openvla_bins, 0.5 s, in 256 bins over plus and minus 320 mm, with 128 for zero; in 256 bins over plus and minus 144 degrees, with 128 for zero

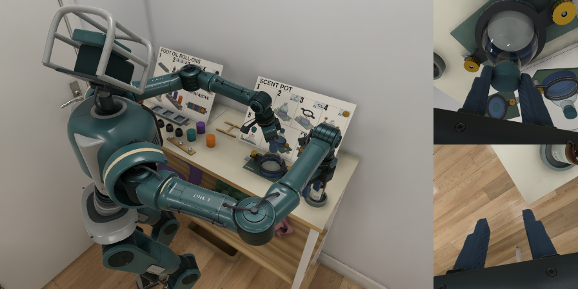R 289 141 889, 2 77 64, 84 -36 41, 40. L 218 5 1120, 33 72 62, -8 -63 77, 31. Base. Camera 855, -2 -77 -64

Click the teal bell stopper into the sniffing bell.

128 128 128 128 128 128 93 128 126 126 128 128 128 51 128 128 128
